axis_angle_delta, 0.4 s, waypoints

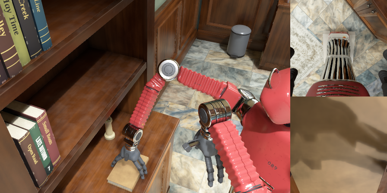R 568 -342 858, 15 10 -98, -71 70 -3, 126, tips 18 -83 141, 18 84 142, -18 83 141, -18 -83 141. L 399 -4 1256, 1 1 -100, 1 -100 -1, 126, tips 18 74 147, 18 -74 147, -18 -74 147, -18 74 147. Camera 787 450 2043, -27 -71 -65, -93 36 0

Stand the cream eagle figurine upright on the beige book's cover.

right position: 0.0 -0.1 5.0; thumb: 0.0 0.1 0.1; index: 0.0 -0.2 0.1; middle: 0.0 -0.1 0.1; ring: 0.0 0.1 0.1
left position: 0.0 0.0 0.0
